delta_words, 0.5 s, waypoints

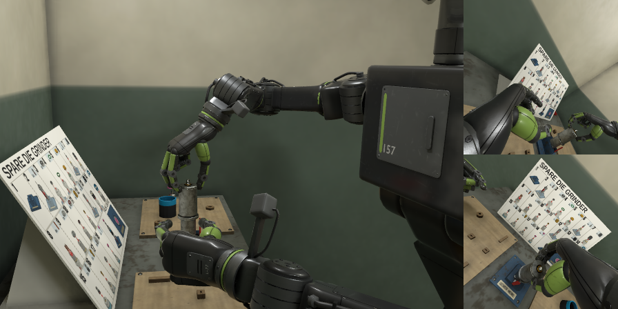R -89 258 905, 1 100 0, -93 1 -36, 32, tips 15 22 124, 24 69 125, 7 70 125, -10 42 56, -22 42 51. L -68 253 656, -15 0 99, 99 0 15, 25, tips 15 -19 124, 15 -74 125, 7 -43 74, -10 -40 66, -21 -39 59. Base. Camera 415, 0 20 98, 100 -2 0

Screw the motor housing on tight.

R right 0 cw 26 tipleft 1 open 5t500496500i500504500m500503500r500500500l500499501 L right 0 close 1t500501500i500499500m500500500r500500500l500500500 B500500500
